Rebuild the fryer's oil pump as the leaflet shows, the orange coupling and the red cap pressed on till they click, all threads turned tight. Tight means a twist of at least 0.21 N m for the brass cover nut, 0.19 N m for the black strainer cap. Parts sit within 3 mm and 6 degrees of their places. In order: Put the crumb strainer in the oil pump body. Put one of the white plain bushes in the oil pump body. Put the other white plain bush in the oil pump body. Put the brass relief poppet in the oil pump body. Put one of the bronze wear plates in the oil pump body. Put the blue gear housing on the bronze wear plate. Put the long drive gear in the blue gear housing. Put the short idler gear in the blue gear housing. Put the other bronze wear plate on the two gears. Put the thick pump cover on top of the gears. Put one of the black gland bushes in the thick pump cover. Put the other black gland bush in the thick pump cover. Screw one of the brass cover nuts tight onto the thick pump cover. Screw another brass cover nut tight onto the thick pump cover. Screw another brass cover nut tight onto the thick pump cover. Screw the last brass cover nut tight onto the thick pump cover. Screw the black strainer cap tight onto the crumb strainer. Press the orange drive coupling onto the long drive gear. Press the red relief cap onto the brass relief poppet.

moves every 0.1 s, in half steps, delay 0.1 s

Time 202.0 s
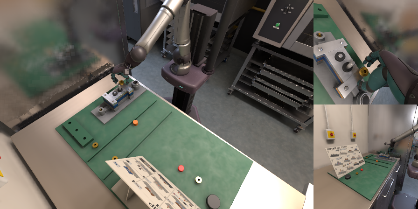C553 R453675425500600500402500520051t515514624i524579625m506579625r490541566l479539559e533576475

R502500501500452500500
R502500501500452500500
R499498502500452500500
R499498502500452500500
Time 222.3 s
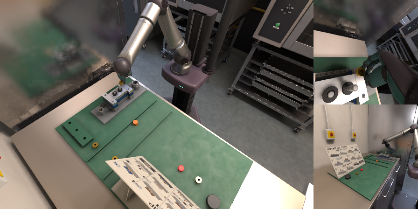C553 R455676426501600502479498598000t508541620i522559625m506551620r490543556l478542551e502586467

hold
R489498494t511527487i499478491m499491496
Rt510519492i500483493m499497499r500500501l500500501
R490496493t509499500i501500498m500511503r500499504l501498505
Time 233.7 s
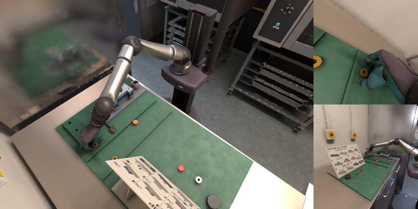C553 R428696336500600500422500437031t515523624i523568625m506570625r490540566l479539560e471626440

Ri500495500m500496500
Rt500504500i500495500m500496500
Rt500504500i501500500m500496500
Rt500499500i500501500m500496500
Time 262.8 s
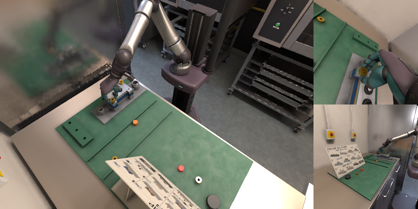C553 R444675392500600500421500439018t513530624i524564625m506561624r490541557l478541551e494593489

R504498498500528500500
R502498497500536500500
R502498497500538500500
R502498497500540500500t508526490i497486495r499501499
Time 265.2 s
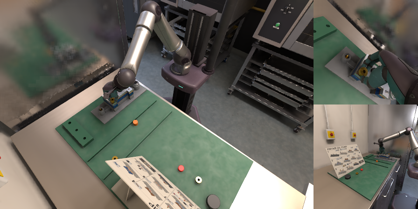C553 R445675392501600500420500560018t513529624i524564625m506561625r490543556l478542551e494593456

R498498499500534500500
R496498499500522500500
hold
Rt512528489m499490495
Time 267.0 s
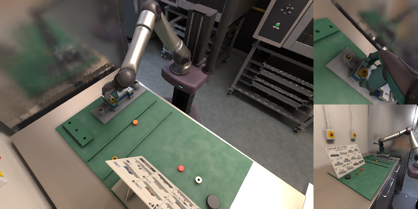C553 R444675392500600500411500545039t515520624i524573625m506574625r490541564l478539558e496591460

R502498501499450502500r500500502l500500502
R502498501497450500500
R500498503500452500500e513488543
R500498503500452500500
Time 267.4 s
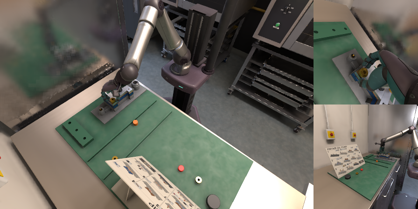C553 R444675392500600500402500519039t515520624i524573625m506574625r490541566l478539559e499588466

R500500503500452500500
R500498503500452500500
R502498501499450502500
R502498501497450500500e503498542
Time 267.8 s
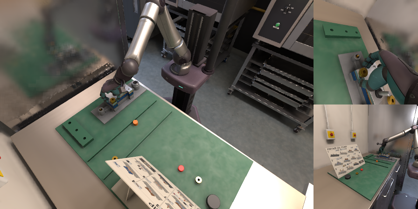C553 R444675392500600501400500492039t515520624i524573625m506574625r490541566l478539559e500587472

R502498501498450499500
R500498503498452499500
R500498503500452500500
R500500503500452500500e481518548
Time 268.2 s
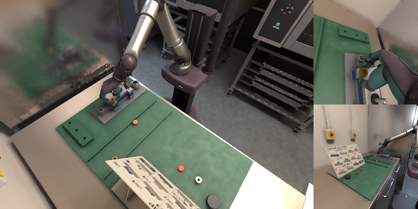C553 R444675392500600500406501465039t515520624i524573625m506574625r490541566l478539559e500588479

R502500501500452500500
R502500501498450499500
R502498501497450500500
R500498503497450500500
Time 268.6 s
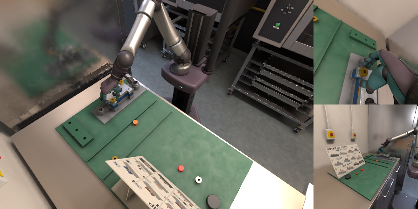C553 R445675392501600501420501440039t515520624i524573625m506574625r490541566l478539559e495592487

R500498503499454502500
R500498503500468500500
R502498501500482500500
hold
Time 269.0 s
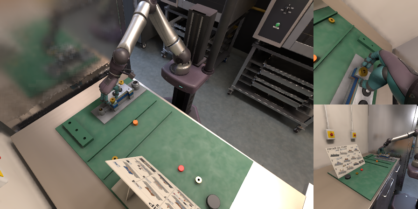C553 R444675392500600500434500425039t515520624i524573625m506574625r490541566l478539559e490597494

R502498501
hold
hold
Rt500504500i500496500m500496500
hold
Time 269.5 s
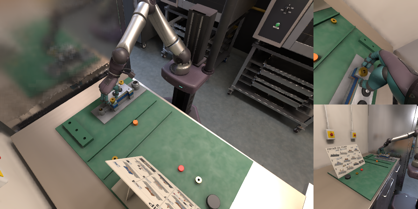C553 R444675392500600500434500424037t515521624i524572625m506573625r490541566l478539559e489598494

Ri500496500m500496500
R502498501499502502500t500503500i500496500m500496500
R502498501499510502500t500503500i500496500m500496500e508490493
R502498501500520500500i500496500m500496500
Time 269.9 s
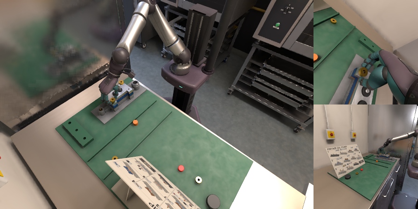C553 R444675392500600500433500426027t515525624i524567625m506568625r490541566l478539559e490597494

R503498502500528500500t500503500i500496500m500496500
R503498502500530500500t500503500i500496500m500496500
R503498502500524500500t500499500i500501500m500496500
R502498501m500496500
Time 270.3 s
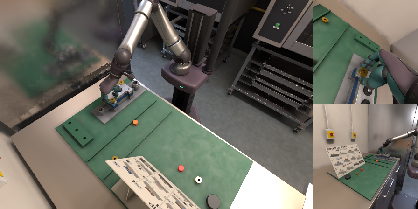C553 R444675392500600500423500436023t514526624i524565626m506563625r490541566l478539559e494593489

Rt501501500i499498500m501500500
Rt501512498i499493499m500496498r500500499l501500499
Rt502517496i499490498m500494497r500500497l501501497
Rt501514496i499492497
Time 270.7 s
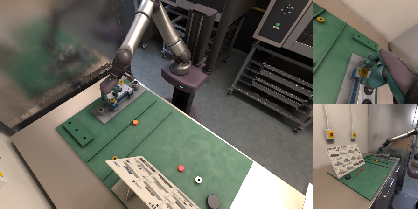C553 R444675392500600500421500438021t515528624i524564626m506562625r490541565l479539558e495592488

R502498501499506502500t502517495i498490497m499492497r500500497l501501497
R503498500499516502500t502518495i498489497r500500497l501501498
R504498498500528500500t502519495m500492497l500500498
R504498498500536500500m500492497r500500497l500500498
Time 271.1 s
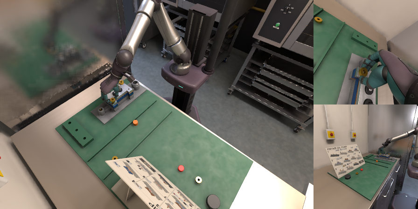C553 R444675392500600500417500444020t514528624i524563626m506562625r490541561l479540555e497590486

R503498500500540500500t503519494l500500498e520482460
R503498500500540500500t505522493i498489496m499490496r500501497l500501498
R502498501500540500500t507525492i498488496m500488495r500501497l500501498
R502498501502540501500t509527490i498486495m500487494l500501498
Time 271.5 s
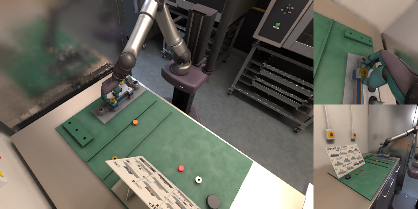C553 R445675391500600500407500463019t510528624i524562625m506562625r490541558l478541552e500588479

R503498502502536501500i498487495r500501498
R503498502500530500500t511527490
R503498500500522500500r500501499
R501498498500516500500
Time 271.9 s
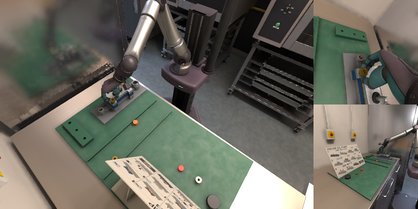C553 R445675392500600500402500480017t510530623i525563625m507561625r490542556l478541551e501586475

R502498497500514500500t512526491i496486495r500501499
R502498497500514500500
R502498497500514500500t514526491
R502498497500514500500
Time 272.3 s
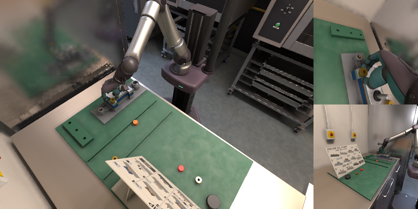C553 R444675392500600500401500488017t509530623i523563625m507561625r490543556l478541551e501587473

R504498498500514500500
R502498497499514502500t515527490i498485495
R502498497499514502500
R502498497500512500500
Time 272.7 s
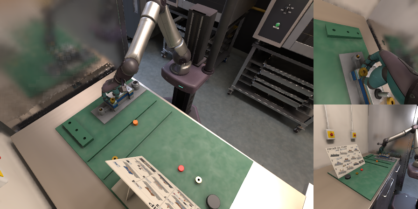C553 R444675392500600500400500496017t510530623i524563625m507561624r490543556l478541551e501586471

R502498497498512499500t516527490e490506493
R502498497498514499500
R502498497498514499500
R504498495500514500500t517527489
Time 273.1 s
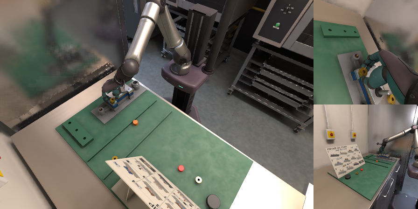C553 R445675392500600500400500503017t511529624i525563625m507560624r490543556l478541551e500587470

R502498494500514500500
R502498494500514500500
R501498496500514500500t517527489i496484494
R501498496500514500500
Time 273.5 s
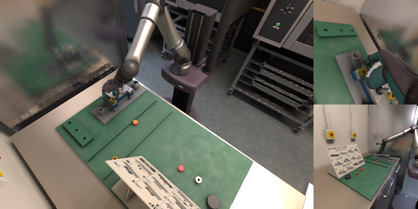C553 R445675392500600501401500511018t512529624i524563625m507560624r490543556l478541551e500587468

R501498496498514499500
R502500501500500500500
hold
hold
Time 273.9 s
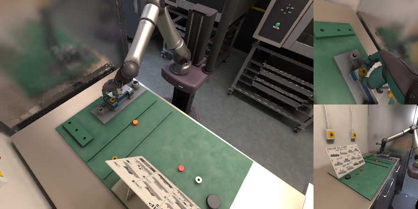C553 R445675392500600501401500513018t514529624i523564625m507560624r490543556l478541551e500587467

Rm499491496
hold
Rt513527489
R501498498t507513497i499492498m500496499
Rt500499500i500501500m501500500
R501496498t500497500i500502500m500502500
R501496498t501496500i499504500m500504500
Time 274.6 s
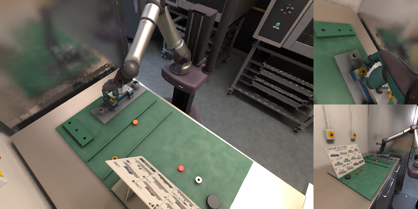C553 R445675392500600501401500513022t513526624i523565626m507561625r490543556l478541551e500587467

R502484497t502490500i500511500m500514500r500498502l500499501
R502466494t502487500i500512500m500518500r500499504l500499503
R506464469500486500500t500492500i501508499m500513500r500497505l501497504
R509476432500468500500t500498500m500505500r500499506l501499505e478514486
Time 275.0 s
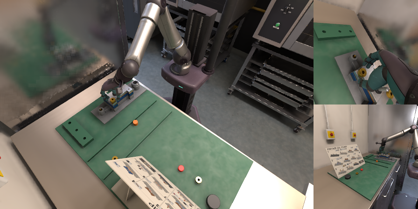C553 R445671391500600501401500511047t515515624i523577626m507578625r490541559l478540554e501587467

R516498394500448500500m500499501e455530473
R517514369498438499500r500500504l501500503e440542459
R520524359498432499500l500500502e435552450
R521530355497428500500i500500501r500500502l500500502e433560443
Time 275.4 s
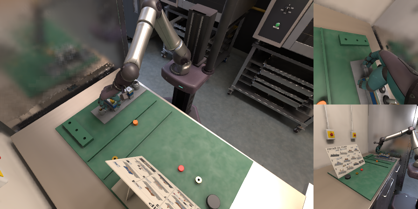C553 R447672372500600501402501480046t515516624i524577625m507577626r490540565l479539558e493592462

R522534353497428500500e433568439
R522536353497428500500r500500501e434576435
R522540356497440500500e445582417
R522542356497460500500e464582399
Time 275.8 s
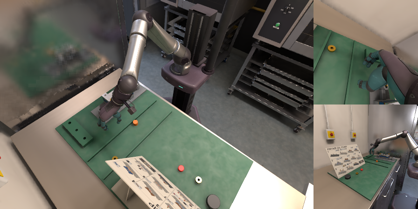C553 R451678348501600501417501444046t515516624i524577626m507577626r490540566l479539559e483604451

R521544360e482580385
R519546366
R518544385
R514540410
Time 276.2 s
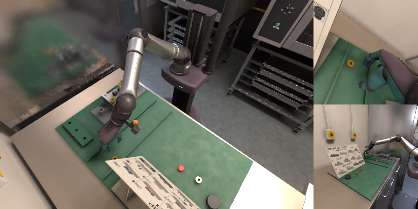C553 R454685326501600500422501437046t515516624i524577626m507577626r490540566l479539559e481616432

R509530442499500502500
R506516469
hold
hold
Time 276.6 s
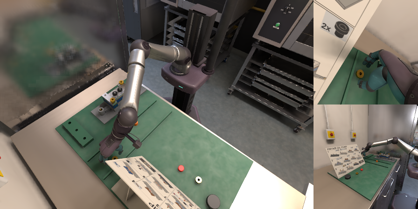C553 R455689318500600500422501437046t515516624i524577626m507577626r490540566l479539559e483621425

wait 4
R498496503
hold
hold
R500498503
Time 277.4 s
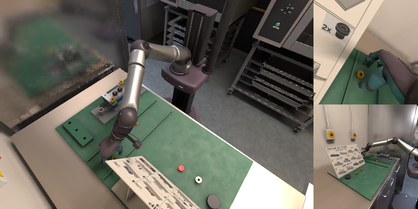C553 R455689318500600500422500437046t515516624i524577626m507577626r490540566l479539559e483621425

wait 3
Re515488494
Re529474489
Re542462484
Re547462481
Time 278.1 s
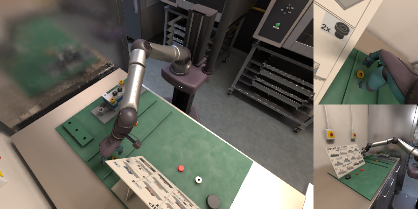C553 R455689318500600500422500437046t515516624i524577626m507577626r490540566l479539559e486618424

Re550464480
Re551468479
Re550472478
Re551474476
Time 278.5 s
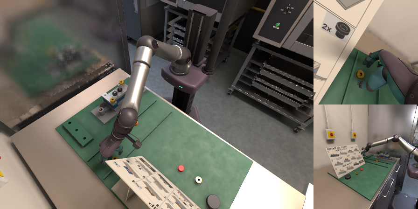C553 R455689318500600500422500437046t515516624i524577626m507577626r490540566l479539559e495612421

Re551480476
hold
hold
hold
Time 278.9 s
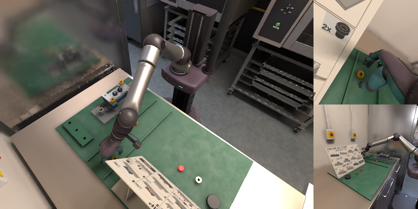C553 R455689318500600500422500437046t515516624i524577626m507577626r490540566l479539559e501609418

hold
hold
R498518506t500503500i500495499m500496499
R497536510500498500500t500505500i500494499m500494499
R497544510i500494500m500495500
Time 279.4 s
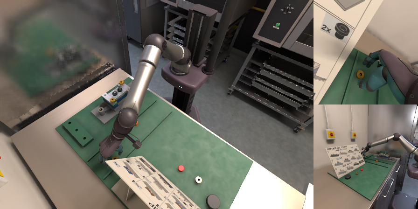C553 R455690318500600500422500437042t515517624i524575625m507575625r490540566l479539559e501610418

R498536506t500504500i500496500m500496500
R499522504t500504500i500496500m500496500
Ri500495500m500495500
R500504503t500504500m500495500
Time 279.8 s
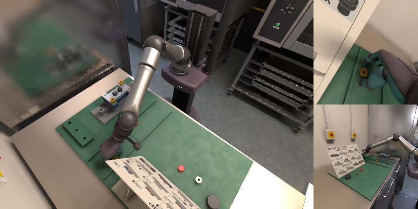C553 R455696319500600500423500437031t515523624i524569625m507569625r490540566l479539559e500611417

Rt500504500i500496500m500495500
Rt500504500i500495500m500495500
Rt500504500i500495500m500495500
Rt500501500i500499500m500499500
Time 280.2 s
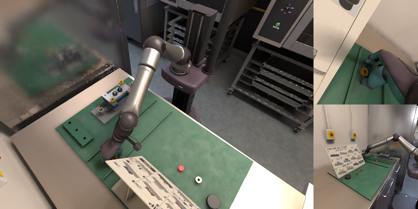C553 R455697319500600500423500437023t515526624i524564626m507564625r490540566l479539559e500611417

R500494503t500506499i499499499m499499499r500500499
R501478506t501511497i499497498m499497498r500500497l500500497
R502458514t501512497i499495498m500496498l501500497
R504432544i499493498m500494498r500500497
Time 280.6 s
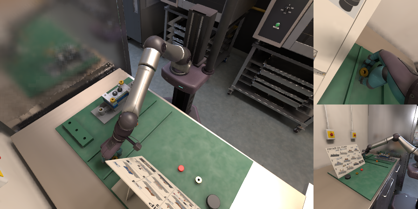C553 R455695319500600500423500436021t515528624i524564625m506563625r490540564l479539558e501610418

R507418576r500500497l501501498
R510414611l500501498
R515420632500498500500i499494499r500500497l500500498
R516434643500488500500r500500497l500500498
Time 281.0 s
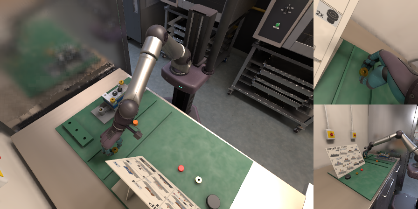C553 R456683331500600500423500437021t516528624i524564625m506563625r490540561l479540555e505596431

R516446641500474500500
R514458627501454498500r500501498l500501498
R513468611501436498500
R512474600501422498500
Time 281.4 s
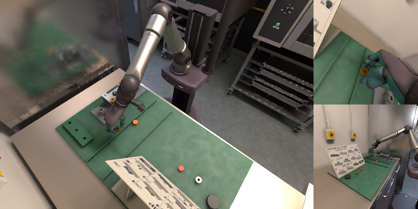C553 R458675353500600500434500425021t516528624i524564626m506563625r491541558l479540552e506587452

R509476593500416500500t500511497r499501499l500501499
R508474594500412500500e420536640
R509472597498408499500e412554642
R509472603497406498500r500501499e410570637
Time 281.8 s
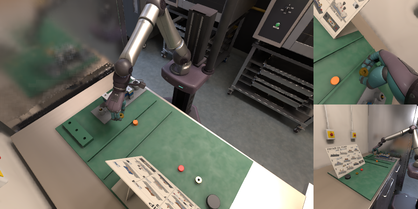C553 R460672368500600502474502404021t515528624i524564626m506563625r490542557l478542551e495590474

R510472606496402499500e417582625
R510476609496402499500
R510478609497400498500
R510484609498402499500
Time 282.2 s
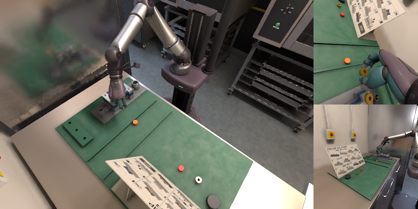C553 R462668385499600501526501404021t515528624i524564625m506563625r490542556l478542551e483602492

R510486609500402497500
R511492607500402497500
R511498604500404497500
R509506593500414497500
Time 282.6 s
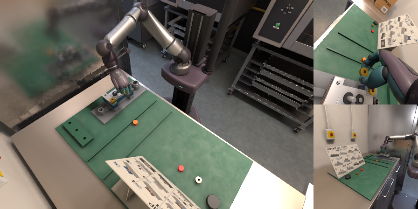C553 R463666402499600500572501431021t515528624i524564625m506563625r490542556l478542551e477613499

R507516576501432498500
R504518554501452498500
R504514531
R502506514
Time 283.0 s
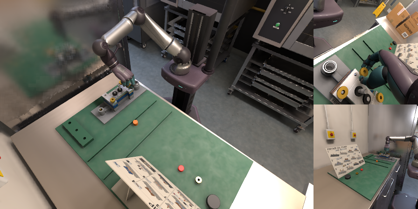C553 R464669413500600500592500461021t515528624i524564625m506563625r490542556l478542551e474617500

hold
hold
hold
hold
hold
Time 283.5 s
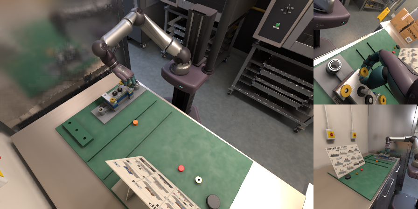C553 R464669414500600500593500464021t515528624i524564625m506563625r490542556l478542551e474618500

R503500500t502510498i499494498r500501499
hold
hold
R503504500
R504508498
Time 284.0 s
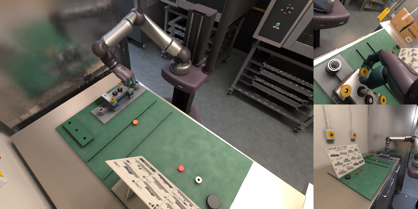C553 R464670414500600500593500464021t515527624i524563625m506562625r490543556l478542551e474618500

R504514498
R503518500
R503520502
R503518502e494514505
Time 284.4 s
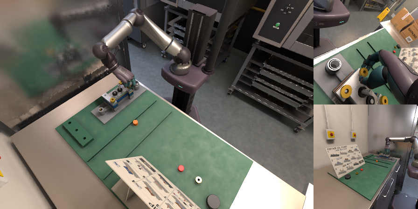C553 R465673414500600500593500464021t515527624i524563625m506562625r490543556l478542551e473619500

R502516501
R502512501
hold
hold
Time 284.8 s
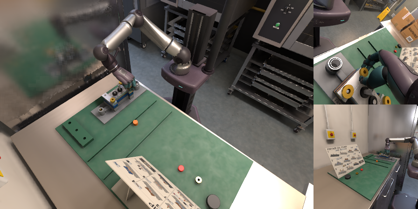C553 R465674414500600500593500464021t515527624i524563625m506562625r490543556l478542551e473620501

R504504501t501509498i499496499m500497499
R507504500t500503500i500499500m500499500
R508502499t500499500i500501500m500501500
R511502499t500497500i500504500m500504500
R512498497t500496499i500506500m500506500
R512496497t500488499i500515500m500516500r500498504l501498502
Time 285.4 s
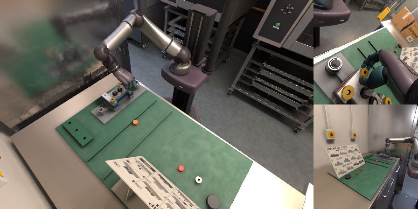C553 R465675414500600500593500464027t515522625i524565625m506564625r490543556l478542551e473620501

R511496499t500488499l500498505
R511496499t500490499i500509500m500510500r500498507l500499504
R511498499t500499500l500499503
R511498499t500503500r500500504l500500502
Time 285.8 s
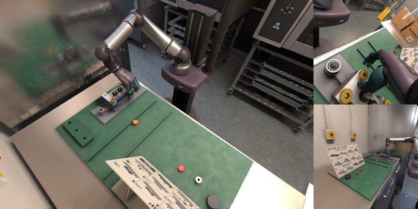C553 R467675413500600500593500464054t515510624i524579625m506579625r490541561l478540555e473620501

R521498499t500504501r500500502
R532498502r500500502l501500502
R536498505r500500502l501500502
R537498508t501507500
